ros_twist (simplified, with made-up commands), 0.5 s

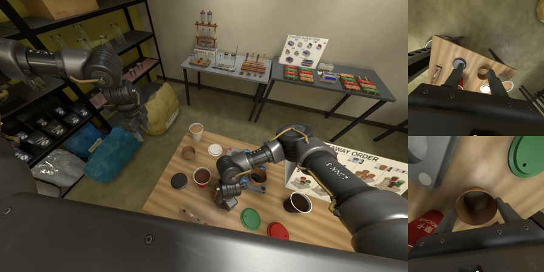R 291 -57 52, 0 0 -100, -76 -65 0, 86. L 450 330 310, 0 0 -100, 100 -3 0, 55. Base. Camera 124 11 777, 60 9 -80, 15 -99 0

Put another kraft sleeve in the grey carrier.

right_twist: {linear: {x: 0.013, y: -0.004, z: 0.032}, angular: {x: 0.00, y: 0.00, z: 0.12}}
right_gripper: {position: 0.080}
left_twist: {linear: {x: 0.000, y: 0.000, z: 0.000}, angular: {x: 0.00, y: 0.00, z: 0.00}}
left_gripper: {position: 0.055}
cmd_vel: {linear: {x: 0.000, y: 0.000}, angular: {z: 0.000}}
